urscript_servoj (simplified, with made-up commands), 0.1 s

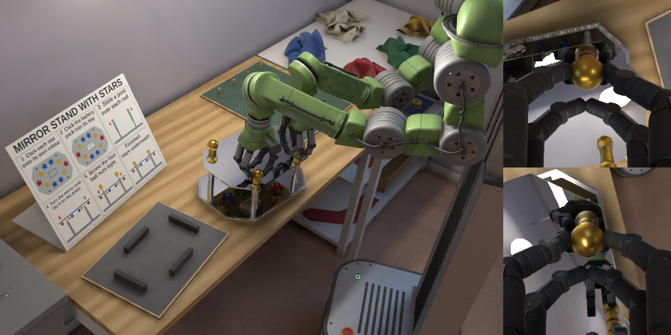R joints -39 2 43 73 105 165 6, 424 78 151, 0 0 -100, -74 67 0, 25, tips 18 -20 147, 18 21 147, -18 6 142, -18 -7 142. L joints 0 -17 83 40 130 134 -1, 506 203 150, 0 0 -100, 66 75 0, 25, tips 19 20 147, 18 -21 147, -18 -8 142, -18 5 142. Torso joints 724. Base. Camera 262 1407 1172, 16 -76 -64, -96 -27 8
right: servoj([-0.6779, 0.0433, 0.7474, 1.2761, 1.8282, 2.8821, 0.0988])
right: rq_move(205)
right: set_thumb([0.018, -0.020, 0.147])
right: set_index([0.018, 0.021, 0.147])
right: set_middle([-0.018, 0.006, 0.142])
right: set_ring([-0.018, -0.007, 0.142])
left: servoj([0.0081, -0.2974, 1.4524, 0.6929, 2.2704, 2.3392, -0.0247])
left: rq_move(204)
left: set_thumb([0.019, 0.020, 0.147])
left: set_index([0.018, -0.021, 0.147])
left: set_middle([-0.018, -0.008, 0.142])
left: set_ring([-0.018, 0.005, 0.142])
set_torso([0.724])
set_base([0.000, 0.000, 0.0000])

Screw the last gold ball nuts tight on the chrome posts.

right: servoj([-0.6556, 0.0329, 0.7602, 1.2765, 1.8163, 2.8947, 0.5788])
right: rq_move(234)
right: set_thumb([0.018, -0.007, 0.142])
right: set_index([0.018, 0.002, 0.140])
right: set_middle([-0.018, 0.003, 0.141])
right: set_ring([-0.018, -0.004, 0.141])
left: servoj([-0.0048, -0.3432, 1.4884, 0.7028, 2.2656, 2.3424, -0.5034])
left: rq_move(235)
left: set_thumb([0.019, 0.007, 0.142])
left: set_index([0.018, -0.003, 0.140])
left: set_middle([-0.018, -0.005, 0.140])
left: set_ring([-0.018, 0.002, 0.141])
set_torso([0.723])
set_base([0.000, 0.000, 0.0003])
